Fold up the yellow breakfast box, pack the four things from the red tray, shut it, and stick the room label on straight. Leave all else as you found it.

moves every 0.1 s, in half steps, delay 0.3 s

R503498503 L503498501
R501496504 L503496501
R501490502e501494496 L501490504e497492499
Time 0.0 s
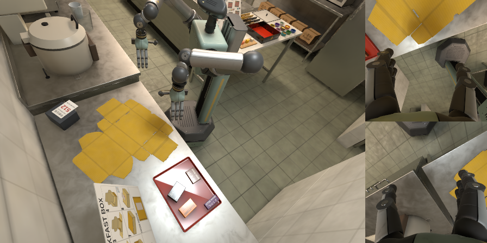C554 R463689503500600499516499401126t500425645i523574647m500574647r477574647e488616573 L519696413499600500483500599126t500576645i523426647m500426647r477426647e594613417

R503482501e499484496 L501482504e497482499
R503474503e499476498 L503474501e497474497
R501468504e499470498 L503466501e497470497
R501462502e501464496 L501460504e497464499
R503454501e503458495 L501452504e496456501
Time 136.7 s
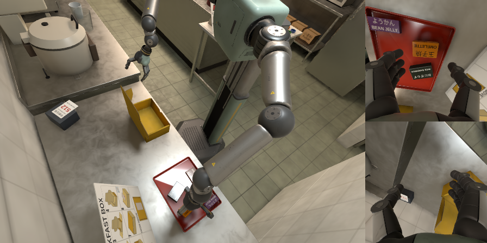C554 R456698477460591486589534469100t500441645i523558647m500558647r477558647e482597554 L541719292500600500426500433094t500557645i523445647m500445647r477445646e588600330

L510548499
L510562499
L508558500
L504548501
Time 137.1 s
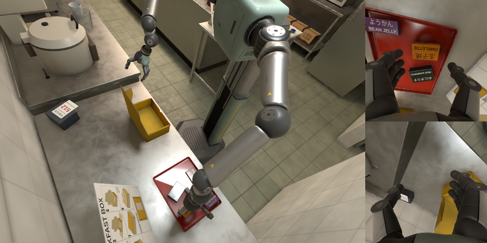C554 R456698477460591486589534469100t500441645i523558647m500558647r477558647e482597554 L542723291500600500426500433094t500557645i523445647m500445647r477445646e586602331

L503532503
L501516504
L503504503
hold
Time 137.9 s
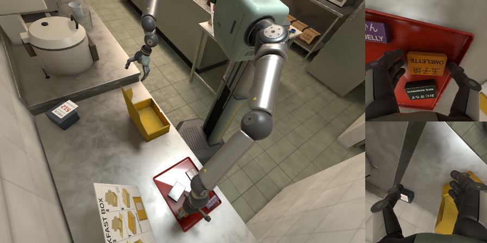C554 R456698477460591486589534469100t500441645i523558647m500558647r477558647e482597554 L544737291500600500426500433094t500557645i523445647m500445647r477445646e580613335

L501496502
hold
L501496502
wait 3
Lt500496500i500503500m500503500r500504500
Lt500493500i500507500m500507500r500507500
Lt500490500i500510500m500510500r500510500
Lt500490500i500511500m500511500r500511500
Lt500492500i500512500m500511500r500512500
Lt500505500i500500501m500499500r500501500
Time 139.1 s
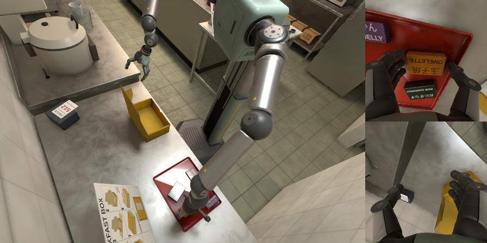C554 R456698477460591486589534469100t500441645i523558647m500558647r477558647e482597554 L543737291500600500426500433091t500556645i523446647m500446647r477447646e580613335

Lt500499500i500501500m500500499r500501500
Lt500492500i500501500m500501500r500501500
Lt500489500i500505499m500505500r500505500
Lr500506500
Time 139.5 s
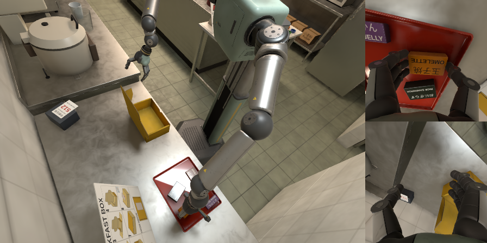C554 R456698477460591486589534469100t500441645i523558647m500558647r477558647e482597554 L543737291500600500426500433079t500552645i523455647m500455647r477456647e580613335

Lt500487499i500510499m500509499r500510499
hold
Lm500509500
Lm500508500
Lr500508500
hold
L501488502
L501476502
L500460513
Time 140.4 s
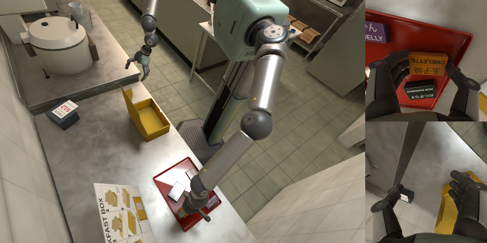C554 R456698477460591486589534469100t500441645i523558647m500558647r477558647e482597554 L543737291500600500426500433075t500550645i523457646m500457646r477458646e580613335

L495444531
L485444559500502500500
L472456592500504500500
L461466617500506500500e511472495
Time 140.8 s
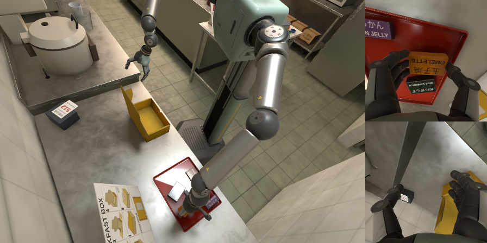C554 R456698477460591486589534469100t500441645i523558647m500558647r477558647e482597554 L543731292500600500426500433075t500550645i523457646m500457646r477458647e583609333

L458472626500506500500e493480498
L457476631500506500500
L455478631500506500500
L456478627502508499500
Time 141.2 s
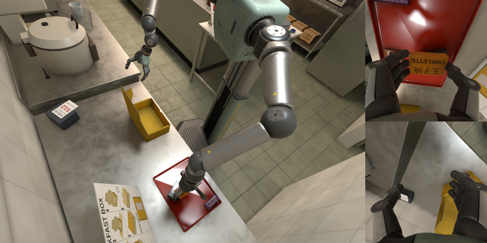C554 R456698477460591486589534469100t500441645i523558647m500558647r477558647e482597554 L536723313500600499424499435075t500550645i523457646m500458646r477458647e590601330

L451478626502508499500
L450480627500506500500e426502519
L446482628500506500500
L443482627500508500500
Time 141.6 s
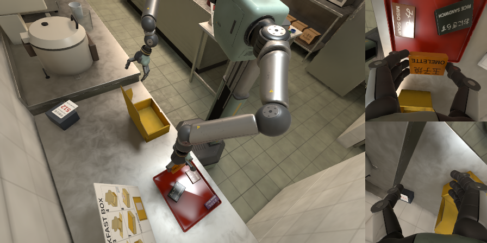C554 R456698477460591486589534469100t500441645i523558647m500558647r477558647e482597554 L526718341500600500420500439075t500550645i523457646m500458646r477458647e585599331

L441486625
L440488622502504499500
L439488613
L450490593500502500500e418506559
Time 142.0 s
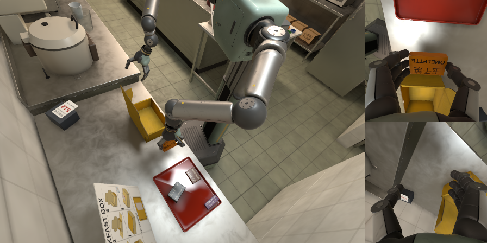C554 R456698477460591486589534469100t500441645i523558647m500558647r477558647e482598554 L513715369499600500418499443075t500550645i523457646m500458646r477458647e568601336

L465492568
L480494538
L496498514
hold
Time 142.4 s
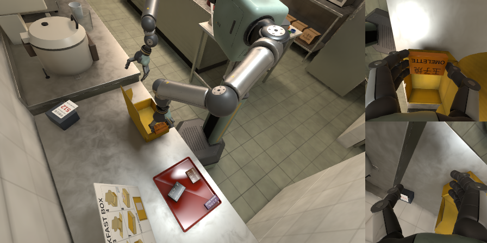C554 R456698477460591486589534469100t500441645i523558647m500558647r477558647e482597554 L501713392500600500416500445075t500550645i523457646m500458646r477458647e549604348

hold
hold
hold
hold
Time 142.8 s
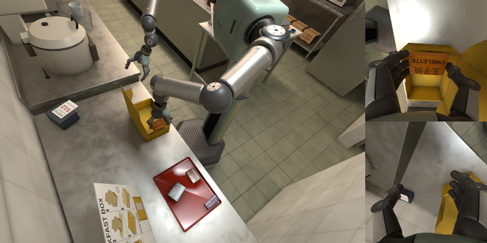C554 R456698477460591486589534469100t500441645i523558647m500558647r477558647e482597554 L499713395500600500417500445075t500550645i523457646m500458646r477458647e545604351

hold
L502498499
L501500497
hold
hold
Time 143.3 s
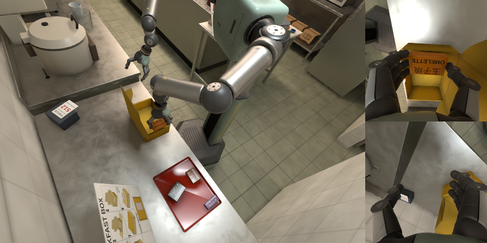C554 R456698477460591486589534469100t500441645i523558647m500558647r477558647e482597554 L499713395500600500417500445075t500550645i523457646m500458646r477458647e545604351

hold
L492496515
L480496531498498501500
L461498556
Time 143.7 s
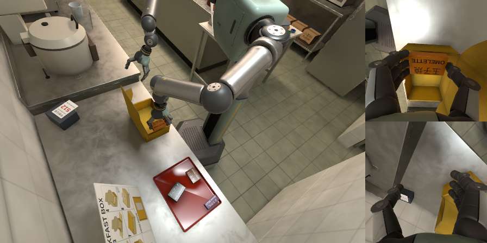C554 R456698477460591486589534469100t500441645i523558647m500558647r477558647e482597554 L499713394500600500416500445075t500550645i523457646m500458646r477458647e546604351

L445498578500498500500
L436496591
L432498592500498500500
L434502592
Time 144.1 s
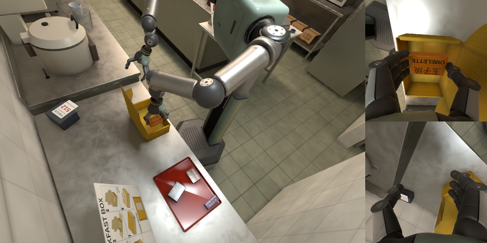C554 R456698477460591486589534469100t500441645i523558647m500558647r477558647e482597554 L492713403500600500417500444075t500550645i523457646m500458646r477458647e540605356

L443510581499498503500
L462532554
L480554529
L491570511
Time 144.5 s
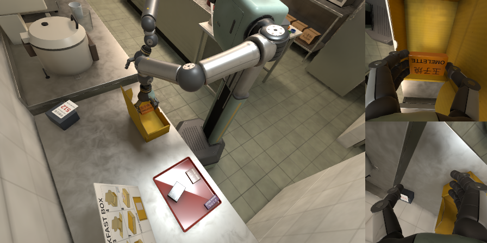C554 R456698478460591486589534469100t500441645i523558647m500558647r477558647e482597554 L477714423501600500418500443075t500550645i523457646m500458646r477458647e527608376

L501574502
L504562499
L504548499
L502530499
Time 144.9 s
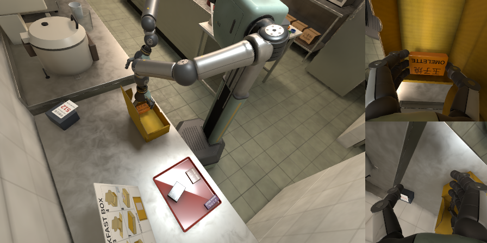C554 R456698478460591486589534469100t500441645i523558647m500558647r477558647e482597554 L473727429500600499418500443075t500550645i523457646m500458646r477458647e523615390

L504516499
L503508497
hold
hold
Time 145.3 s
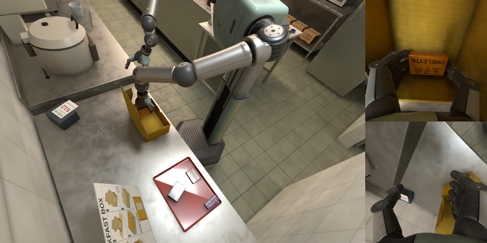C554 R456698478460591486589534469100t500441645i523558647m500558647r477558647e482597554 L472736429500600499418499443075t500550645i523457646m500458646r477458647e524622396

hold
hold
hold
L504496499
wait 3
Lt500493500i500504500m500504500r500504500
Lt500499500i500500501m500500501r500500501
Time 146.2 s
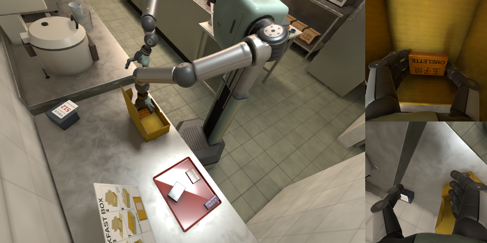C554 R456698478460591486589534469100t500441645i523558647m500558647r477558647e482597554 L473737429499600499418499443075t500550645i523457646m500458646r477458647e524623396

Lt500501500i500499500m500499500r500499500
hold
Lt500501500i500499499m500499499r500499499
Lt500501500i500499500m500499500r500499500
Lt500505500i500495500m500495500r500495500
Lt500505500i500492500m500492500r500492500
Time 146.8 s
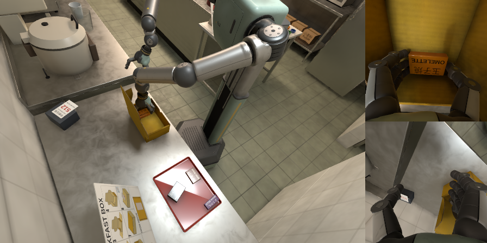C554 R456698478460591486589534469100t500441645i523558647m500558647r477558647e482597554 L473737429499600499418499443078t500552645i523456647m500456647r477456647e524623396

Lt500503500
Lt500500501i500496500
Lt500498500
hold
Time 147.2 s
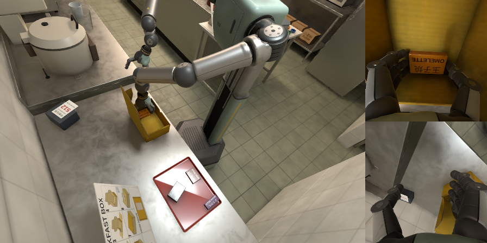C554 R456698478460591486589534469100t500441645i523558647m500558647r477558647e482597554 L473737429499600499418499443086t500555645i523452647m500452647r477452647e524623396

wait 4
L504490499
L504476499
L504454499e491468484
L501426497
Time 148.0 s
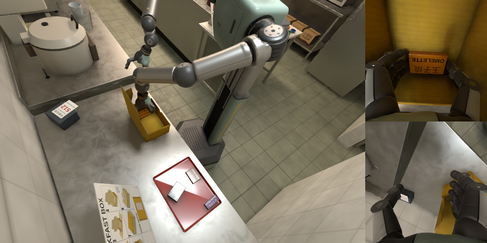C554 R456698478460591486589534469100t500441645i523558647m500558647r477558647e482597554 L473737429500600499418499443088t500554645i523448647m500448646r477448647e524623396

L509416489
L525422473
L547444450
L566468423501498497500
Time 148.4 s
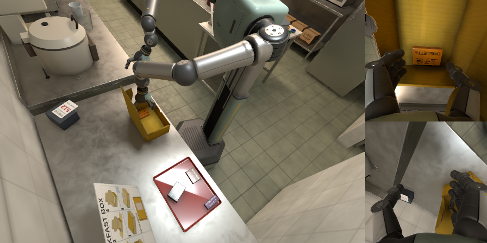C554 R456698478460591486589534469100t500441645i523558647m500558647r477558647e482597554 L473725429499600499418499443088t500554645i523448647m500448646r477448647e523616391

L579486404501494497500
L582494395500486500500
L582496395500472500500
L583496397501456497500e584490413
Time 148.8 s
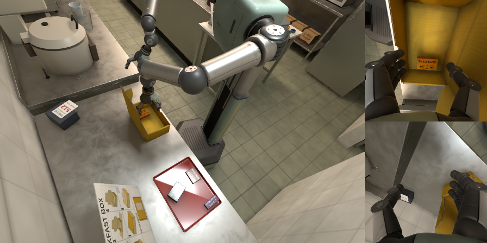C554 R456698478460591486589534469100t500441645i523558647m500558647r477558647e482597554 L484715416500600500419500442088t500554645i523448647m500448646r477448647e528608373

L584498394499444498500e592490419
L583500397500438500500e599492427
L583502398500436500500
L583502398500436500500
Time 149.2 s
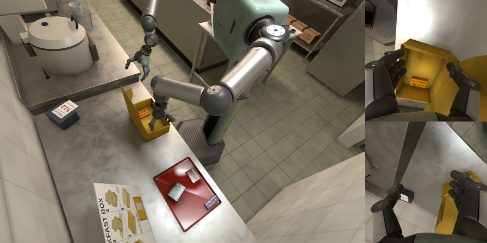C554 R456698477460591486589534469100t500441645i523558647m500558647r477558647e482597554 L500714395500600500433500426088t500554645i523448647m500448646r477448647e546606351

L585504398500434500500
L585506402500434500500
L587508402500434500500
L589510401499434498500
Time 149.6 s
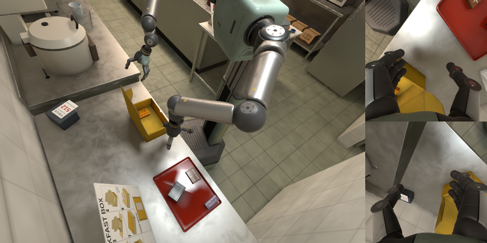C554 R456698477460591486589534469100t500441645i523558647m500558647r477558647e482597554 L520714369499600500482500402088t500554645i523448647m500448646r477448647e570605336

L585510404500438500500
L583510409500448500500
L572508423500462500500
L547504450500478500500
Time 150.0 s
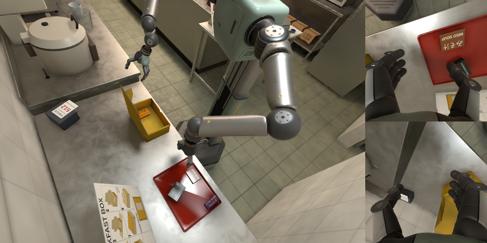C554 R456698477460591486589534469100t500441645i523558647m500558647r477558647e482597554 L539717347500600500531500405088t500554645i523448647m500448646r477448647e594602330

L526502471498488501500
hold
L503498501
hold
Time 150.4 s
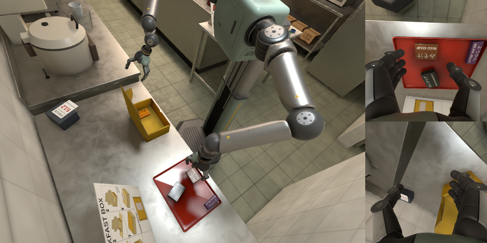C554 R456698477460591486589534469100t500441645i523558647m500558647r477558647e482597554 L552718332500600500554500416088t500554645i523448647m500448646r477448647e609599329

hold
hold
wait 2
L499498504
L500498506
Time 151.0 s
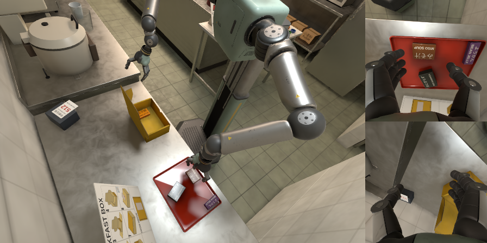C554 R456698477460591486589534469100t500441645i523558647m500558647r477558647e482597554 L553719331500600500555500416088t500554645i523448647m500448646r477448647e610599329

hold
hold
hold
L501514504
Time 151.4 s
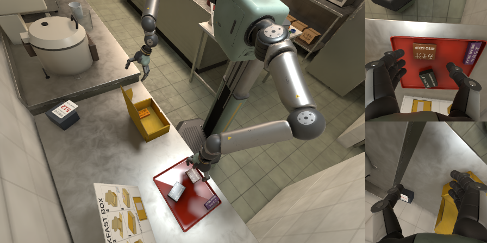C554 R456698477460591486589534469100t500441645i523558647m500558647r477558647e482597554 L553719332500600500555500416088t500554645i523448647m500448646r477448647e610599329

L499530504e470508499
L496550508500498500500e458520500
L494564506
L500564506
L499550504
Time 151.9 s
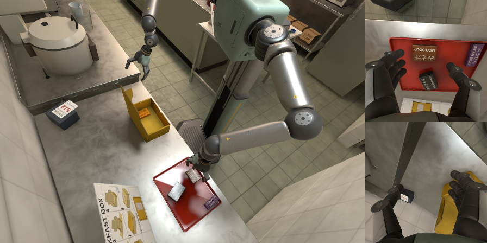C554 R456698477460591486589534469100t500441645i523558647m500558647r477558647e482597554 L553722332500600500555500416088t500554645i523448647m500448646r477448647e608600329

L501532504
L503516503
L501506502
hold
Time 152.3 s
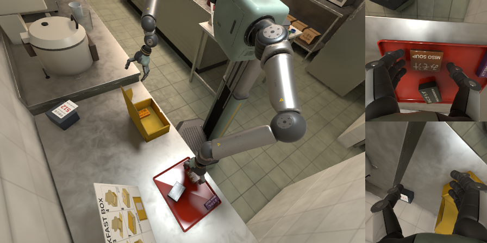C554 R456698477460591486589534469100t500441645i523558647m500558647r477558647e482597554 L552734333500600500556500417088t500554645i523448647m500448646r477448647e600606330

hold
hold
Lt500496500i500504500m500504500r500504500
Lt500492500i500507500m500508500r500507500
Lt500489500i500510500m500511500r500510500
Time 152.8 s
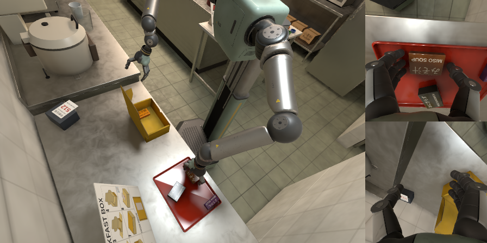C554 R456698477460591486589534469100t500441645i523558647m500558647r477558647e482597554 L552738333500600500556500417088t500554645i523448647m500448646r477448647e599608330

Lt500490500i500511500m500511500r500511500
Lt500493500i500512500m500511500r500512500
Lt500504500i500501500m500501500r500501500
Lt500497500m500501500
Lt500491500i500501500m500502500r500501500
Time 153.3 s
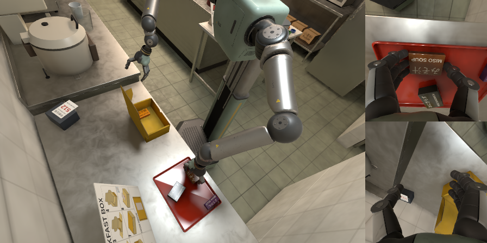C554 R456698477460591486589534469100t500441645i523558647m500558647r477558647e482597554 L552738333500600500556500417072t500546645i523456647m500457646r477457647e599608330

Lt500488500i500505500m500503500r500505500
Lt500487499i500508499m500507499r500508499
Li500509499r500509499
Lt500488499m500508499
Lm500507500
hold
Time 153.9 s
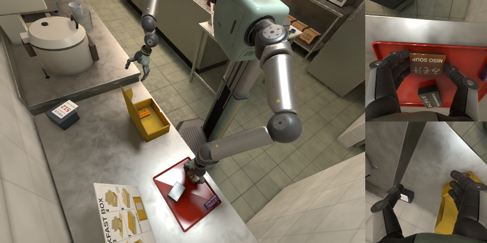C554 R456698477460591486589534469100t500441645i523558647m500558647r477558647e482597554 L552738333500600499556500417070t500546645i523458647m500458647r477459647e599607330

L501490502
L501478502
L496460508500502500500
L486444521500510500500
L468442544500528500500
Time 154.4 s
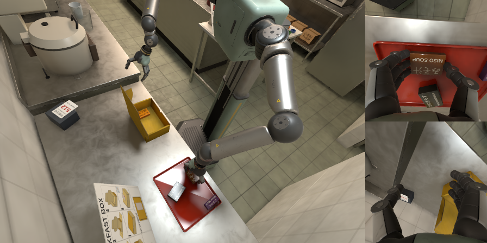C554 R456698477460591486589534469100t500441645i523558647m500558647r477558647e482597554 L552737333500600500556500417070t500547645i523459646m500459647r477459646e600607330

L444450570500552500500
L424460591500574500500
L417466602499590498500e407506510
L413470605499598498500e390502518
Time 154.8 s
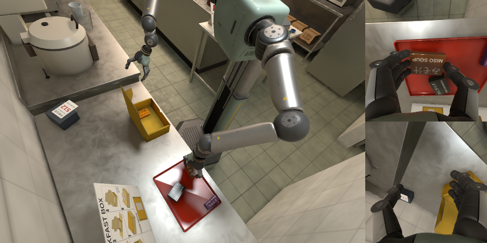C554 R456698477460591486589534469100t500441645i523558647m500558647r477558647e482597554 L547726339499600500543500410069t500547645i523459646m500459647r477459646e602603329

L415472602500598500500e389504526
L417472603500596500500e387502535
L416472608500592500500e382496545
L419478603500574500500
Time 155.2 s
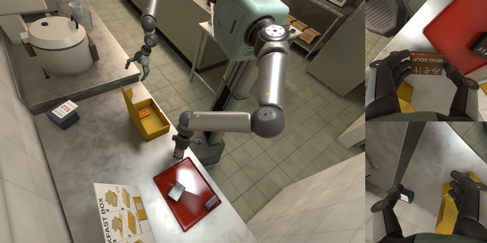C554 R456698477460591486589534469100t500441645i523558647m500558647r477558647e482597554 L530720358500600500484500401069t500547645i523459646m500459647r477460646e584604332

L420482598500550500500
L430486585500528500500
L453490559
L477494532
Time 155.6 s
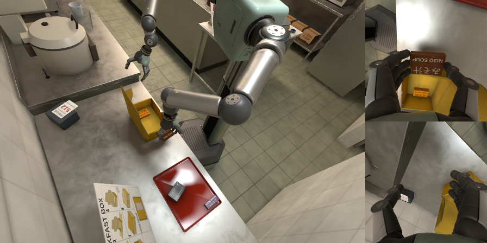C554 R456698477460591486589534469100t500441645i523558647m500558647r477558647e482597554 L509714384500600500423500436069t500547645i523459646m500459647r477460646e559604341

L493498513
hold
hold
hold
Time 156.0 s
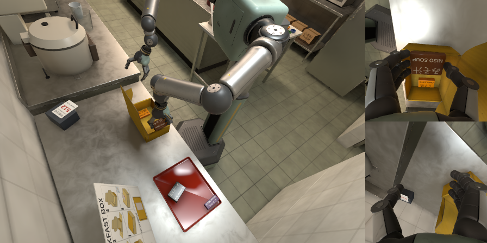C554 R456698478460591486589534469100t500441645i523558647m500558647r477558647e482597554 L500713395500600499418500443069t500547645i523459646m500459647r477460646e546605351

hold
hold
L502498499
L503498497
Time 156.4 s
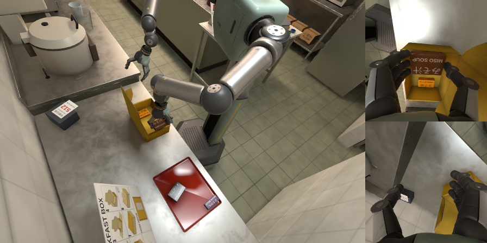C554 R456698477460591486589534469100t500441645i523558647m500558647r477558647e482597554 L500713395500600500418500442069t500547645i523459646m500459647r477460646e546605351

hold
hold
hold
L492498513
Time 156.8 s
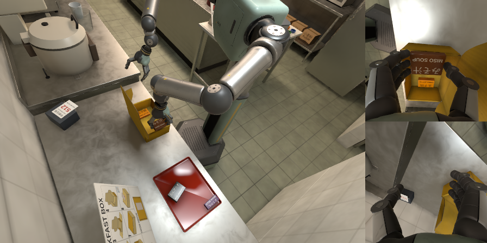C554 R456698477460591486589534469100t500441645i523558647m500558647r477558647e482597554 L500713395500600500418500442069t500547645i523459646m500459647r477460646e546605351

L479498527
L460498552
L446498569
L448510567e446510567
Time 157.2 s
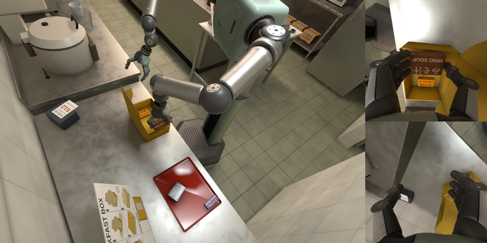C554 R456698477460591486589534469100t500441645i523558647m500558647r477558647e482597554 L499713396500600500418500442069t500547645i523459646m500459647r477460646e545605351

L458528553e455518564
L478550530
L497568509
L506570494
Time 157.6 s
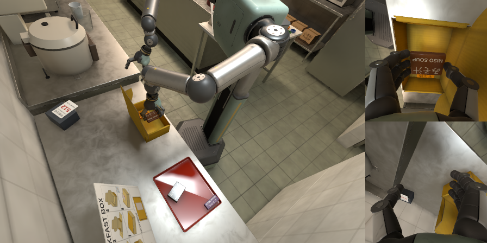C554 R456698478460591486589534469100t500441645i523558647m500558647r477558647e482597554 L487715410500600500418500442069t500547645i523459646m500459647r477460646e535607363

L508566491
L504552499
L499540504
L496524508
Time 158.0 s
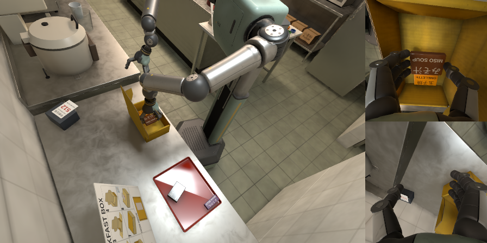C554 R456698478460591486589534469100t500441645i523558647m500558647r477558647e482597554 L485728412501600500418500442069t500547645i523459646m500459647r477460646e532615371

L498514507
hold
hold
hold
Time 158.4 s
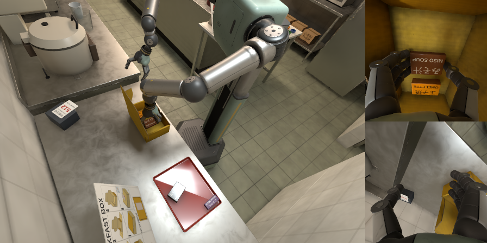C554 R456698478460591486589534469100t500441645i523558647m500558647r477558647e482597554 L485737412500600500418500442069t500547645i523459646m500459647r477460646e532621375

hold
L501498504
L498498507
L495498510
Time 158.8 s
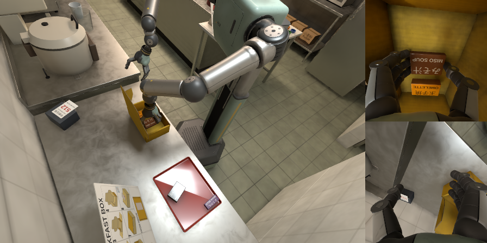C554 R456698477460591486589534469100t500441645i523558647m500558647r477558647e482597554 L485738412500600500418500442069t500547645i523459646m500459647r477460646e532621376

L493498513
L495498512
L498498507
hold
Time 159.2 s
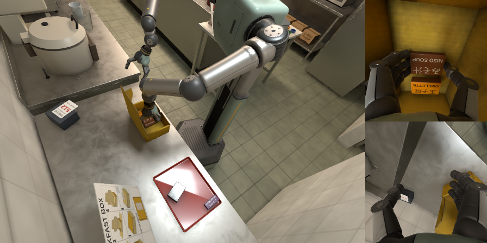C554 R456698478460591486589534469100t500441645i523558647m500558647r477558647e482597554 L483738414500600500418500442069t500547645i523459646m500459647r477460646e531622377

L503498501
hold
hold
Lt500494500i500504500m500503500r500504500
Lt500501500i500501500m500501500r500501500
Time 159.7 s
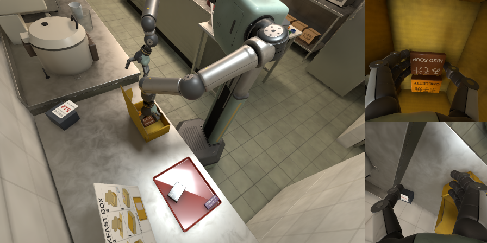C554 R456698478460591486589534469100t500441645i523558647m500558647r477558647e482597554 L483738416500600500418500442069t500547645i523459646m500459647r477460646e530622379

Li500499500m500499500r500499500
Li500499500r500499500
Lt500499500i500498500m500498500r500498500
Lt500501500
Lt500505500i500495500m500495500r500495500
Lt500509500i500491500m500490500r500490500
Lt500510500i500488500m500488500r500488500
Lt500506500
